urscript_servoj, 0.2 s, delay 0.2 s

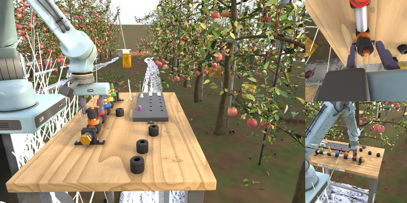R joints 57 34 36 121 -45 41 -100, 430 -208 941, 0 0 -100, 100 5 0, 43. Torso joints 546. Camera 638 -800 1155, 1 95 -30, 100 -1 0
servoj([0.9970, 0.5874, 0.6334, 2.1159, -0.7910, 0.7215, -1.7457])
rq_move(102)
set_torso([0.546])

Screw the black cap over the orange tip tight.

servoj([1.0589, 0.6262, 0.7141, 2.0917, -0.8782, 0.7721, -2.1131])
